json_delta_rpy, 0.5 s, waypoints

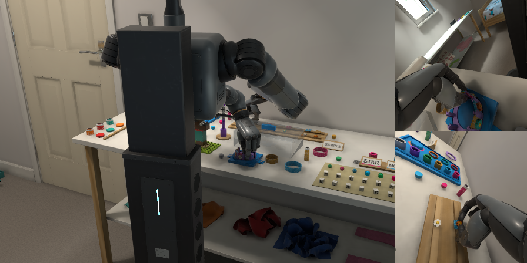R 647 -127 20, 0 0 -100, 65 76 1, 2, tips 16 32 108, 25 56 110, 6 45 63, -14 43 56. L 241 -192 39, -6 -8 -100, 72 68 -10, 0, tips 16 -35 123, 24 -54 125, 6 -45 64, -14 -43 56. Base. Camera -1179 -462 725, 88 29 -38, 30 -95 -3

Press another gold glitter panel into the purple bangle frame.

{"right": {"position": {"x": -0.5, "y": -0.7, "z": -1.1}, "grip": 0.05, "thumb": {"thumb_x": -0.2, "thumb_y": -2.2, "thumb_z": -0.1}, "index": {"index_x": 0.0, "index_y": 2.0, "index_z": 0.0}, "middle": {"middle_x": 0.0, "middle_y": 0.1, "middle_z": 0.0}, "ring": {"ring_x": 0.0, "ring_y": 0.0, "ring_z": -0.1}}, "left": {"position": {"x": 0.0, "y": -0.1, "z": -0.2}, "thumb": {"thumb_x": 3.4, "thumb_y": -11.2, "thumb_z": -3.3}, "index": {"index_x": -1.0, "index_y": 10.0, "index_z": -3.9}, "middle": {"middle_x": 0.0, "middle_y": -0.1, "middle_z": 0.0}, "ring": {"ring_x": 0.2, "ring_y": 0.3, "ring_z": 0.7}}}
